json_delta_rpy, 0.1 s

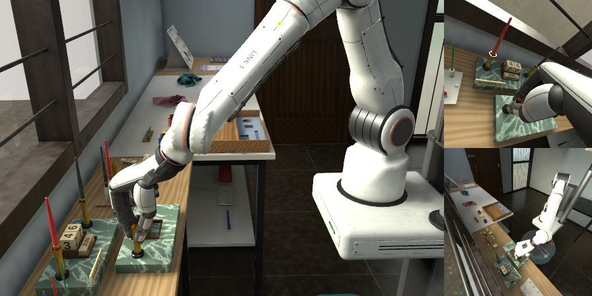R 628 166 87, 3 0 -100, 87 -50 2, 0, tips 30 57 177, 25 86 178, 8 68 178, -14 60 88, -31 57 79. Base. Camera 458 903 592, -2 -92 -39, -100 2 -1

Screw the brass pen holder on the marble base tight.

{"arm": {"position": {"x": 0.4, "y": -0.3, "z": -0.1}, "thumb": {"thumb_x": 2.9, "thumb_y": -6.3, "thumb_z": 1.8}, "index": {"index_x": -1.2, "index_y": 7.2, "index_z": 1.2}, "middle": {"middle_x": -2.5, "middle_y": -1.6, "middle_z": -0.2}}}
